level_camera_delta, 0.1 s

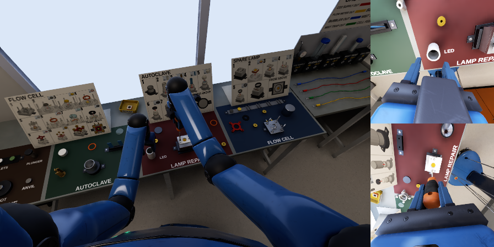R -30 670 468, 0 100 0, 57 0 -82, 31. L -187 797 406, -1 100 0, 99 1 -10, 56. Base. Camera 910, 0 82 57, 100 0 0

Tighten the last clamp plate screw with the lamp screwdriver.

R500503502500559500469 L500501501500500500500 B500500500
